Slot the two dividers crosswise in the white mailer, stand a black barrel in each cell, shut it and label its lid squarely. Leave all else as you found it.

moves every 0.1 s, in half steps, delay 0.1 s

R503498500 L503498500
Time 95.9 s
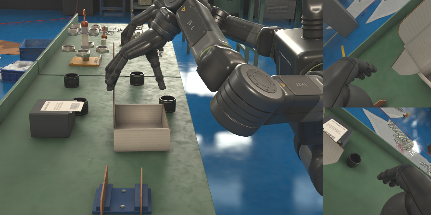C521 R490582597500600500400500504096t515488623i521606624m504606625r487607622l472604602e556571653 L491579494500600500600500496096t515512623i521394624m504394625r487393622l472396602e541561424

B501497506
B504490521
B507483537
R499500504 L499498504 B508480544
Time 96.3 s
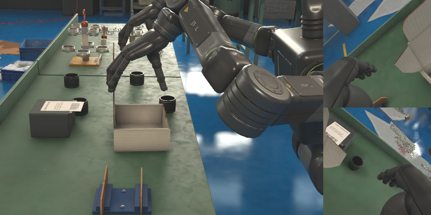C521 R487582594500600500400500500096t515488623i521606624m504606625r487607622l472604602e552571653 L492579490500600500600500500096t515512623i521394624m504394625r487393622l472396602e543561424

B507482539
B504490523
hold
hold
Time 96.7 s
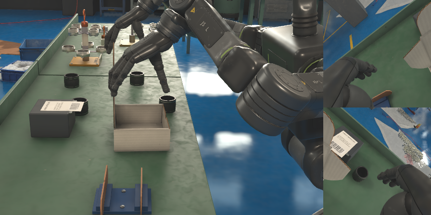C521 R478583589501600500400501491096t515488623i521606624m504606625r487607622l472604602e536571652 L493579487500600500600500510096t515512623i521394624m504394625r487393622l472396602e553561423

hold
hold
hold
hold
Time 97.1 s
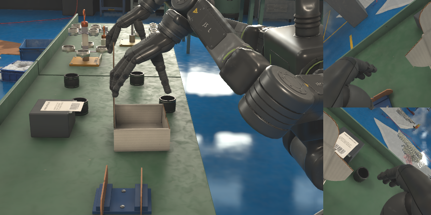C521 R479582588500600500400500491096t515488623i521606624m504606625r487607622l472604602e537571652 L494579485500600500600500509096t515512623i521394624m504394625r487393622l472396602e553561423

hold
hold
hold
Lr500502501
Li501500500m501500500r500525500l501510505
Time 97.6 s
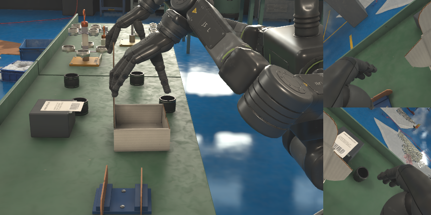C521 R479582588500600500400500491096t515488623i521606624m504606625r487607622l472604602e537571652 L494579486500600500600500509096t515512623i521394624m504394625r487393622l472396602e552561423

Li502500500m502500500r501555484l504540505
Li502500500r502559458l507562483
Lr502538446l506552457
Lr501513462l503524456
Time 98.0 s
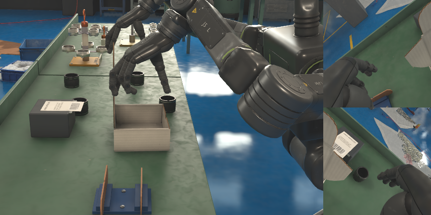C521 R479582588500600500400500491096t515488623i521606624m504606625r487607622l472604602e537571652 L494579486500600500600500509096t515512623i523395624m506394625r488447605l476437606e552561423

Lr501502484l500502475
Lr501500496l500499491
Ll500500496
Rr500498500 Lr500500499l501500498
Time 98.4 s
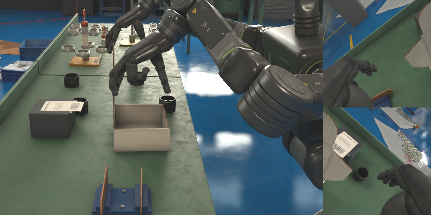C521 R479582588500600500400500491096t515488623i521606624m504606625r487607622l472604602e537571652 L494579486500600500600500509096t515512623i523394624m506394625r490460567l478461562e552561423

Ri501500500m501500500r500475500l501490505 Ll500500499
Ri502500500m502500500r501445484l504460505
Ri502500500r502441459l507438483
Rr502462446l506448457
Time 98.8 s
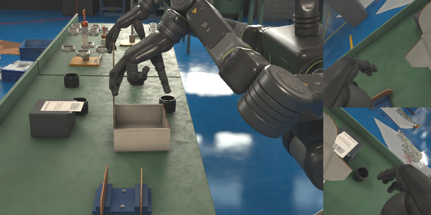C521 R479582588500600500400500491096t515488623i522605624m505606625r488578620l473590608e537571652 L494579486500600500600500509096t515512623i523394624m506394625r490460566l478461560e552561423

Rr501487462l503476456
Rl500497473
Rr501500496l500500493
R500500503t500503501i501494501m500497500l501501496 L500500497t500497501i501506501m500503500
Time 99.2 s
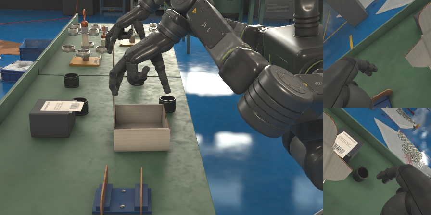C521 R479582588500600500400500491096t515488623i523606624m506606625r489540568l478538563e537571652 L494579486500600500600500509096t515512623i523394624m506394625r490460566l478461560e552561423

R490506513500504500500t500509501i501488501m500491500 L496512487t500491501i501512501m500509500
R477514526500510500500t500511501i500486501m500488500 L489526475500502503500t500488501i500514501m500512500
R462524541501516501500t500511500i500488500m500488500 L479546459t500488500i500512500m500512500
R449530554500520503500t500512500i500489500m500488500 L471560446500502503500t500489500i500511500m500512500
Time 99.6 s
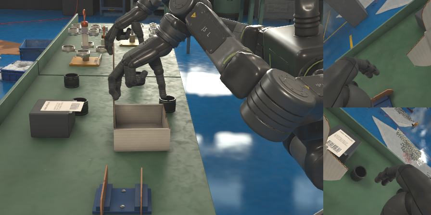C521 R477584591500600500400500494085t515496624i524594626m506598625r490540566l479539560e537571653 L492582483500600500600500509085t515504624i524406626m506402625r490460566l478461560e554563421

R441536562500522503500t500512500i500489500m500488500 L469568438500504503500t500487500i500511500m500512500
R437538570501524504500t500514500i500489500m501488500 L466570435500504506500t500486500i500511500m500512500
R435540571501526504500t500512500i500488500m501488500 L466574432500504506500t500488500i500512500m500512500
R435540571501526504500t500511500i500488500m500488500 L466574432t500490500i500512500m500512500
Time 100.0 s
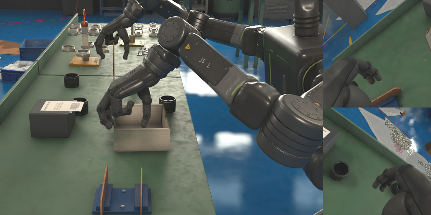C521 R464592604499600500400499510056t515510624i524580626m506583625r491540566l479539560e539575655 L485596471497600500600503506055t515489624i524420626m506417625r490460566l478461560e561572415

R437540570501524504500t500510500i500487500m500488500 L469570438499502504500t500491500i500513500m500512500e527524484
R437540570501524504500t500509500i500489500m500488500 L470562445500502506500t500491500i500511500m500512500
R437538570501526504500t500510500i500494500m500489500 L479546456t500490500i500506500m500511500
R434540570501526504500t500509500i500496500m500494500 L487530470500502503500t500490500i500504500m500505500
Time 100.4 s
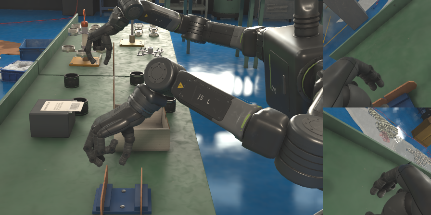C521 R450601619497600501404497528028t515523624i524565626m507568626r491540566l479539560e538578654 L478611457495600500600505504028t515477624i524435626m506432625r490460566l478461560e567578411

R435540568501524504500t500501499i500497499m500499499 L494512486t500499499i500503499
R437538567501524504500t500506498i499495498m500496498r500500498l500500499 Lt500495498i499505498m500504498r500500499l501500498
R439536564501524504500t500501500i500499500m500499500r499500500l500499500 Lt499500500i500501500m500501500r500499500l501500499
R445534558500522503500t500506499i500498499m500497499r500500499l500500499 Lt500494499i500502500m500503499r500500499
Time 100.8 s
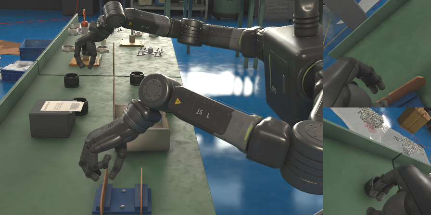C521 R436610634496600502411495545016t515530624i524559625m506562625r491540566l479539559e533580648 L476616453494600500600506503015t515470624i524441625m506438625r490460566l478461560e569580410

R459524544500516503500t501510498i499496499m500496499r500500497l500500498 Lt501489497i499504499m500504498r500500497l500500498
R473514527501510504500t500500501i500502501m500501501r500500501l500500501 Lt500500501i500498500m501500500r500500501l500500501
R487504513503506503500t500499501i500501501m500500501r500500501l500500501 Lt500501500i500499500m500500501r500500501l500500501
Rt499495502i501504501m500503501 Lt499506502i501496501m500497502
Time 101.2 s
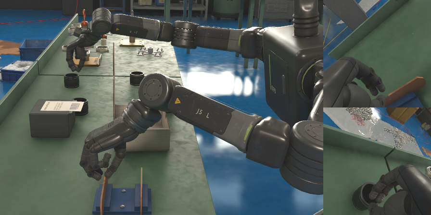C521 R426616644495600503417494555005t516538623i523557624m506558624r490540564l479539558e527581641 L476616453494600500600506503004t516462622i523443624m506442623r490460564l479461558e569580410

hold
hold
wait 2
R503496500
R504494499 L504496501
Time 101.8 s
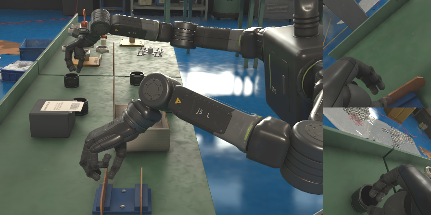C521 R426616644495600504418493556013t515533625i524561625m507561625r490540566l479539559e527581640 L476615453494600500600506503013t515468624i524440625m506439625r490460566l479461560e569580410

hold
hold
hold
L500510500
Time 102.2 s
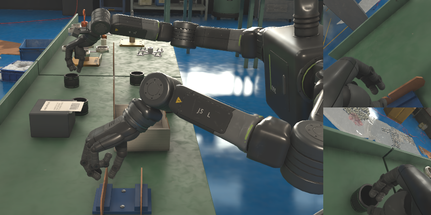C521 R426616644495600504418493556013t515533625i524561625m507561625r490540566l479539559e527580640 L476615454494600500600506503013t515468624i524440625m506439625r490460566l479461560e569580410

L499522499
L500532497
L501532499
L503528500
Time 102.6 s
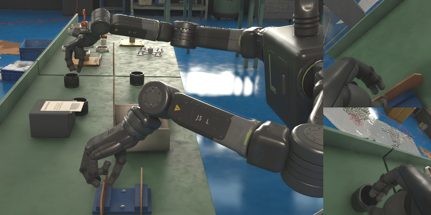C521 R426616644495600504418493556013t515533625i524561625m507561625r490540566l479539559e527580640 L475621453494600500600506503013t515468624i524440625m506439625r490460566l479461560e569581410

L501518501
L503510500
hold
hold
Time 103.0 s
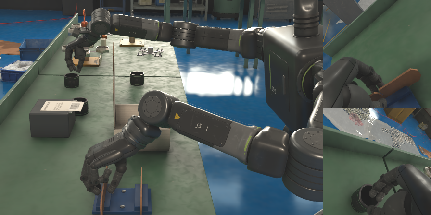C521 R426616644495600504418493556013t515533625i524561625m507561625r490540566l479539559e527580640 L476624453494600500600506503013t515468624i524440625m506439625r490460566l479461560e569583410

hold
Lt500495500i500504500m500505500
L500500500
Lt500495500i500505500m500505500
Lt500496500i500505500m500505500
Lt500496500i500505500m500505500
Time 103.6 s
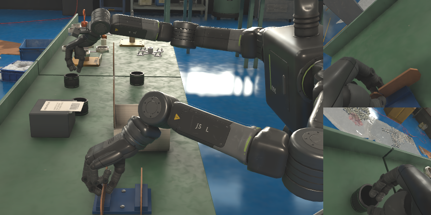C521 R426616644495600504418493556013t515533625i524561625m507561625r490540566l479539559e527580640 L475625453494600500600506503004t515463624i524443625m506444625r490460566l479461560e569583410

L503494500t500496500i500505500
L503482500t501496498i499501499m500502498
L503464500t501489496i498503498m500504497r500499498l500500498
L503436500t502483493i498506497m499507496r500500497l501500497
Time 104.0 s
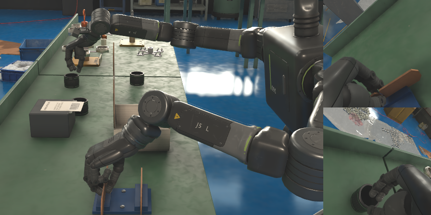C521 R426616644495600504418493556013t515533625i524561625m507561625r490540566l479539559e527581640 L476624453494600500600506503000t515462625i524447626m506447626r490460566l479461560e569583410

L503416506i498507497m499507496e492470503
L513414530499500501500i498508497m499508496r500500497l501499497e484466507
L524426558497500503500r500500497
L534456582494498503500l500500498
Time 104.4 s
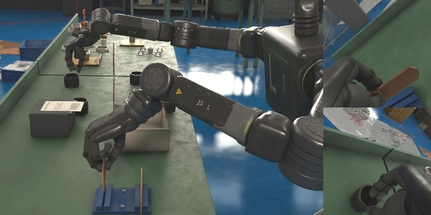C521 R426615644495600504418493556013t515533625i524561625m507561625r490540566l479539559e527580640 L476608456493600500600507504000t515460624i523446625m506447625r490460563l479461556e568577411

L539482597494498503500r500500497l500500498
L539496606496498501500
L537494607499498501500r500499497l500499498e441488543
L532492610499498501500e434484553
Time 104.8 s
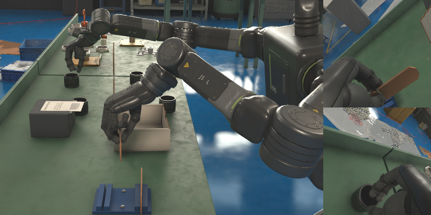C521 R426616644495600504418493556013t515533625i524561625m507561625r490540566l479539559e527580640 L484603475491600496599509504000t515460624i523446625m505447625r491460559l479460554e559575416

L527490609500498500500e430484563
L523488610501496499500r499499499l500499499e427484574
L519486609e430486579
L512484610504498499500e435482588
